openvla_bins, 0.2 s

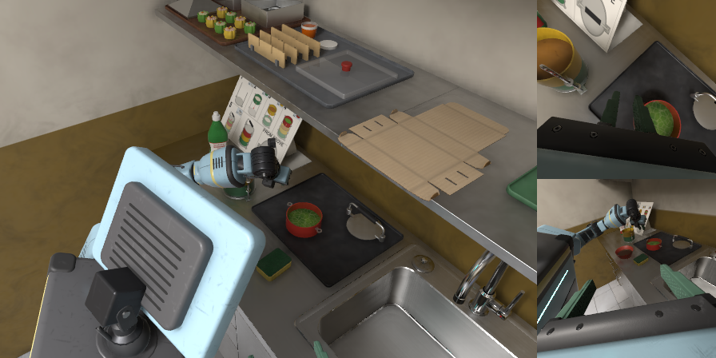R 30 315 738, -19 -36 91, 98 -15 14, 110. L 31 5 1367, 22 26 94, 93 24 -28, 24. Base. Camera 1037, 0 -76 -65

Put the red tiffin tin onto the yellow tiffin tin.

128 128 128 128 128 128 255 140 156 117 127 126 127 55 128 128 128
